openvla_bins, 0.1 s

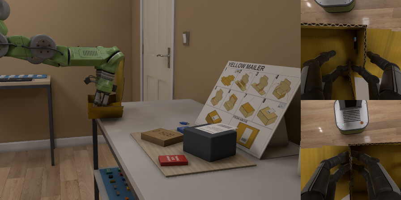R -238 48 1410, -30 95 12, -19 -18 96, 0, tips 18 -7 146, 18 5 146, -18 7 145, -18 -5 146. L -246 23 1623, 0 98 19, -21 -18 96, 75, tips 18 46 147, 18 -45 147, -18 -6 141, -18 7 141. Base. Camera 1123, 0 -98 -18

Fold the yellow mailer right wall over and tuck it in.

128 128 128 128 128 128 0 128 128 128 128 128 128 128 128 128 128 128 128 128 128 128 128 128 128 153 128 128 128 128 128 128 128 128 128 128 128 128 128 128 128
